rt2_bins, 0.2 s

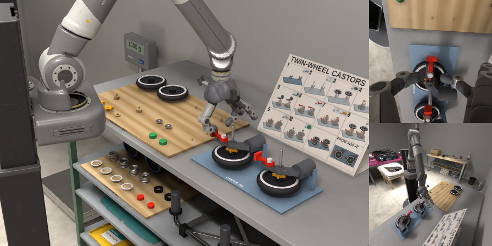R 540 -46 118, 3 1 -100, 94 35 3, 41, tips 0 -33 158, 30 118 163, 0 31 160, -30 122 159. Base. Camera -78 -1482 907, 29 85 -44, 95 -32 0

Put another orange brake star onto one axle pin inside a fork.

0 112 156 133 128 128 128 183 128 129 128 128 130 126 128 128 128 128 129 127 128 128 128
